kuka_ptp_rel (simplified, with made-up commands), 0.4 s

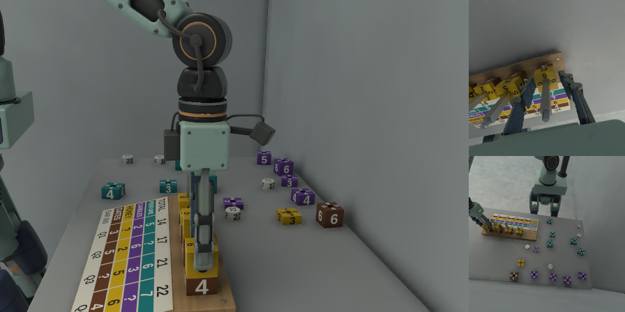R joints 75 59 43 80 -44 58 -18, 414 -446 908, 0 0 -100, -9 -100 0, 58. Torso joints 416. Base. Camera 308 -993 1197, 25 93 -27, 97 -25 4

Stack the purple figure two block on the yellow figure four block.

PTP_REL {A1 0.97, A2 -3.68, A3 2.12, A4 -0.10, A5 2.15, A6 3.72, A7 -0.96}
